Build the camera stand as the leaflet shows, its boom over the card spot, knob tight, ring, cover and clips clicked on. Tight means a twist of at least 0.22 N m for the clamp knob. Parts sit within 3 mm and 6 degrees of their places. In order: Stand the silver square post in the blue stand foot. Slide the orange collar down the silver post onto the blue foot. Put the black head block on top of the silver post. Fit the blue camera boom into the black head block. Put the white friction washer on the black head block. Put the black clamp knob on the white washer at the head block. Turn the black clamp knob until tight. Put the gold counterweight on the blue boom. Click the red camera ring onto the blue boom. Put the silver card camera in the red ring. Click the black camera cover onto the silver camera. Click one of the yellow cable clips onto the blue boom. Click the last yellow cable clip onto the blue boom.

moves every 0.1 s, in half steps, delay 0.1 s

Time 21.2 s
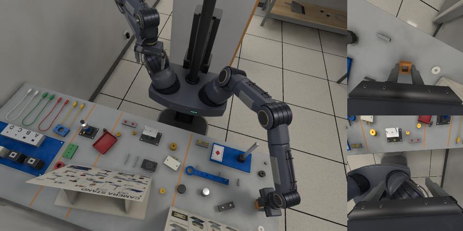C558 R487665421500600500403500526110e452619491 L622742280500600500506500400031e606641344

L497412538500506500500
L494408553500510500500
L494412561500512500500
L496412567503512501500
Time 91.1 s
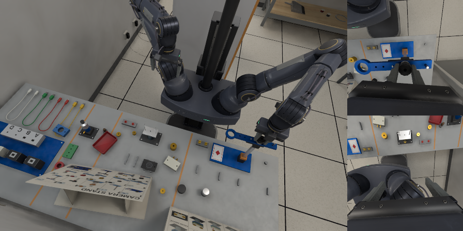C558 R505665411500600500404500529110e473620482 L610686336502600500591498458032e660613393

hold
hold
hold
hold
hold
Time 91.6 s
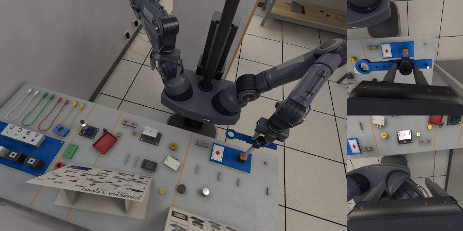C558 R505665411500600500404500530110e473620481 L610686336502600500591498458044e660612393

L501498502498458501500e491492510
L501498502498416501500
L499500503498394501500
L498500501498392501500e466474517
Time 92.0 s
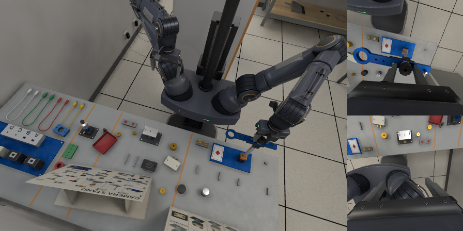C558 R505665411500600500404500529110e473620481 L610686336501600500600499504044e656609397

L500500500498392501500
L500498500498392501500
L501500502500394500500
L501500502500396500500e485492504
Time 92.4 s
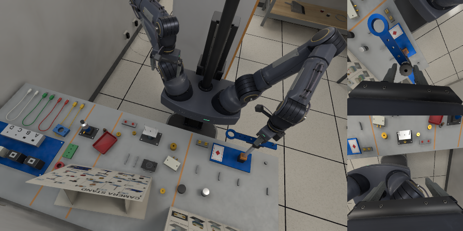C558 R505665411500600500404500529110e473619481 L610686336501600499575500566044e651606399

L500500500498396501500
L500498500498394501500
L501498502498394501500
L498498501500394500500
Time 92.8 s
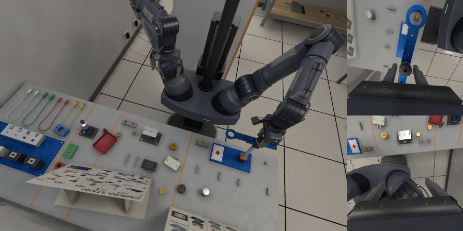C558 R505665411500600500404500529110e473620481 L610686336501600500508500600044e648604400

L500500500500396500500
L500500500497392499500
L501500502498392501500
L501500502498396501500
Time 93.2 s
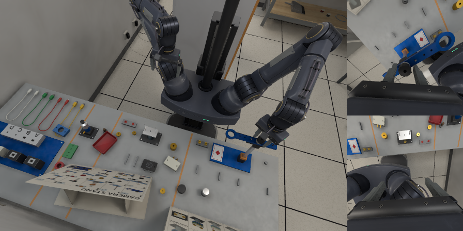C558 R505665411500600500404500529110e473620481 L610686337502600499430502571044e646602401

L500500500498394501500e497498499
L500500500500392500500
L500498500498392501500
L500498500498394501500
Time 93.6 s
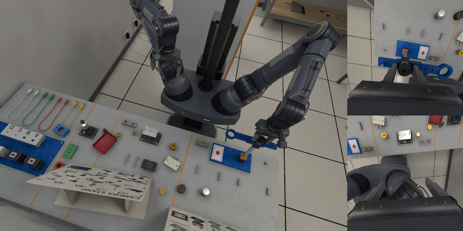C558 R505665411500600500404500529110e473619481 L610686336502600500401502512044e645602401

L501500502498394501500
L500500500498392501500
L500500500498392501500
L500498500498394501500
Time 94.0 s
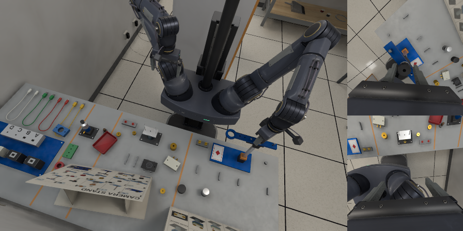C558 R505665411500600500404500529110e473619482 L610686336502600499420501440044e644601402

L501498502498394501500
L501500502498394501500
L499500503498394501500e502502499
L500500500498392501500
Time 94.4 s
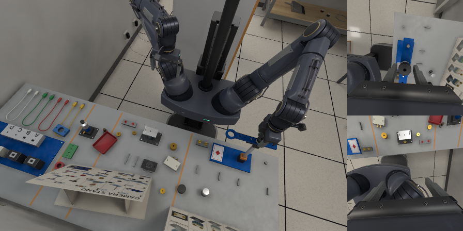C558 R505665411500600500404500529110e473620482 L610686337502600500495500400044e643601402

L500498500498394501500
L500498500498400501500
L500500500500436500500
hold
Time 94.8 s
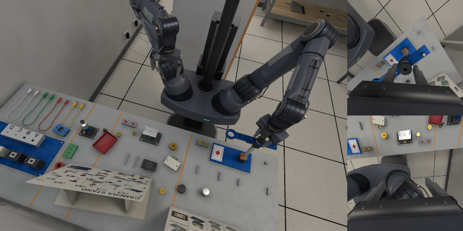C558 R505665411500600500404500529110e473620482 L610686336501600500554499416044e642601402

hold
L501498502498500501476
hold
hold
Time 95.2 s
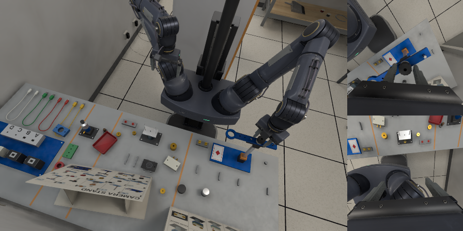C558 R505665411500600500404500529110e473620481 L610686336501600499558499418044e642601403

hold
hold
hold
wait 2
L498500501502544499500
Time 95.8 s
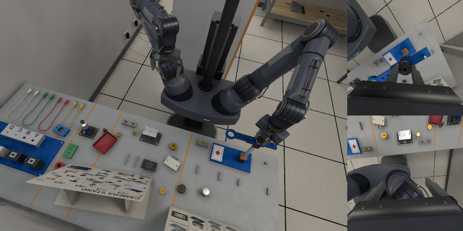C558 R505665411500600500404500529110e473620481 L610686336501600499558499418032e643601403

L498500501502590499500
L500500500502610499500
L500500500502610499500
L500500500503610501500
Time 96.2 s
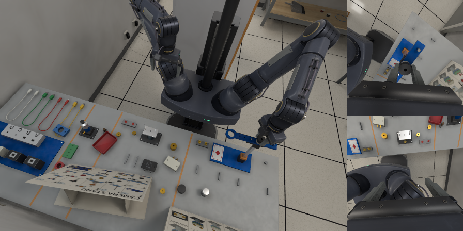C558 R505665411500600500404500529110e473620481 L610686336502600500502500400032e642601402

L500500500503612501500e510506498
L500500500500610500500
L500500500500612500500
L500500500501610502500
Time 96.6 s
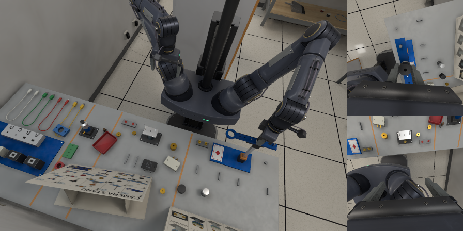C558 R505665411500600500404500530110e473620481 L610686337502600500429501429032e644602402

L498500501503612501500
L498500501502610499500
L498500501500612500500
L498500501501612502500
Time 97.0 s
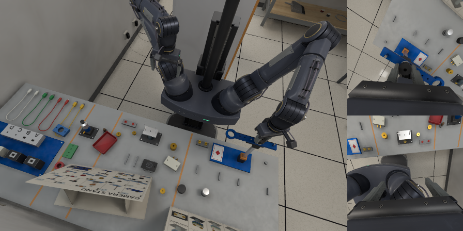C558 R505665411500600500404500529110e473620481 L610686337503600500400503501032e645602402

L498500501503610501500
L497500499503610501500e511504495
L496498502503612501500
L496498502503610501500
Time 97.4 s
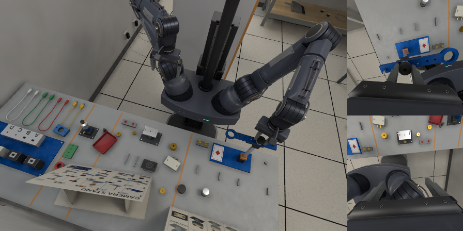C558 R505665411500600500404500529110e473620481 L611686336502600500424502565032e645602401

L496498502503610501500
L496498502503612501500
L496498502503612501500
L497498503503612501500e517510495
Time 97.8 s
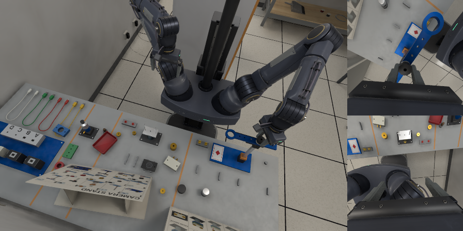C558 R505665411500600500404500529110e473620481 L610686336502600499494501600032e647603400

L497498503503612501500
L497498503503610501500
L497498503503612501500e521512493
L497498503503610501500
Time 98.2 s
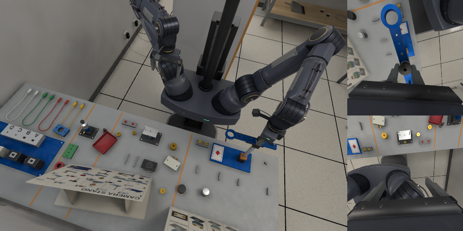C558 R505665411500600500404500529110e473620481 L610686336502600499568499574032e650605399

L499498503503610501500e529520487
L499498503503610501500
L498498501503604501500
L498498501500568500500
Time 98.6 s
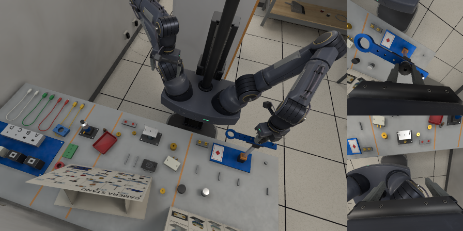C558 R505665411500600500404500529110e473620482 L610686336502600500600498494032e656609396

L498498501500528500500
hold
hold
L499498503500500500514
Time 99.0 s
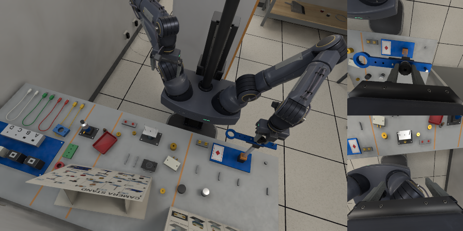C558 R505665411500600500404500530110e473620482 L610686336502600500596498474032e657610395

L499498503500500500512
hold
hold
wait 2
L500500500
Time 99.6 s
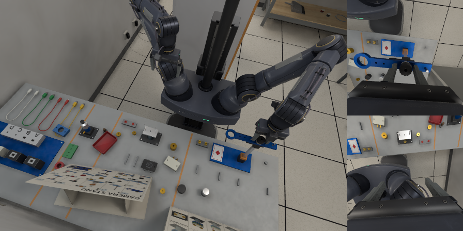C558 R505665411500600500404500529110e473620481 L610686337502600500596498474044e658610395

hold
hold
L500498500498454501500e492492506
L500498500498410501500
L501500502498392501500
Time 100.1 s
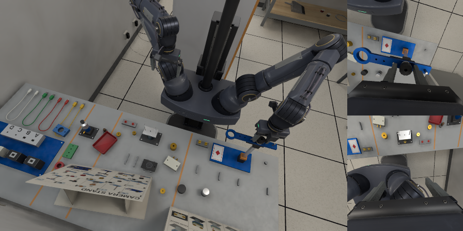C558 R505665411500600500404500529110e473619481 L610686336502600500600498505044e655608397

L499500503498390501500
L501500502498390501500e478488509
L500500500498390501500
L500500500498388501500
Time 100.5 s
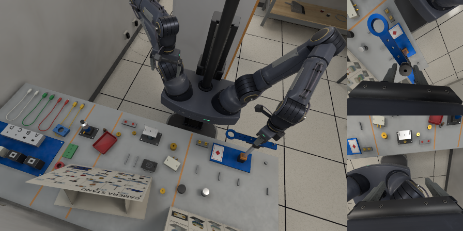C558 R505665411500600500404500530110e473620481 L610686336501600499567500575044e650605400

L500498500500388500500
L500498500498386501500
L500500500498388501500
L501500502498388501500e496498502
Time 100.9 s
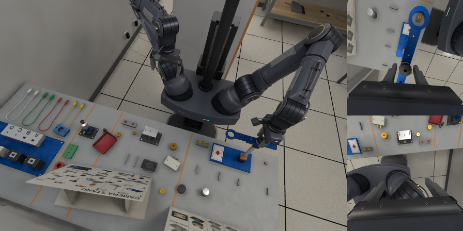C558 R505665411500600500404500529110e473620481 L610686336501600499492501600044e647603401

L501500502500388500500
L501498502498388501500
L500498500498386501500
L498500501498386501500
